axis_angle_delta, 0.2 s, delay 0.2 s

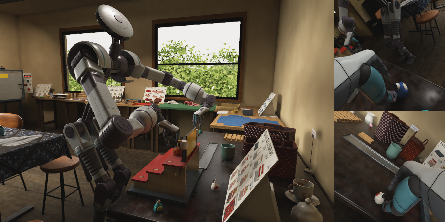R 479 74 71, 6 1 -100, 100 6 6, 19, tips 21 31 153, 22 86 155, 9 54 92. L 526 613 90, -3 -5 -100, 50 86 -6, 23, tips 21 -27 153, 22 -88 155, 9 -54 93. Base. Camera 901 -1201 496, -34 93 -15, 94 34 1

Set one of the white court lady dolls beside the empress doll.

right position: 0.0 0.0 0.0; gripper: 1.9; thumb: 0.0 0.0 0.0; index: 0.0 -0.1 0.0; middle: 0.0 0.0 0.0
left position: -0.9 -0.3 -3.5; rotation: 0.00 0.00 1.00 0.5; gripper: 1.6; thumb: 0.0 -0.5 0.0; index: 0.0 0.4 0.0; middle: 0.0 0.0 0.0
base: 0.0 0.0 0.0
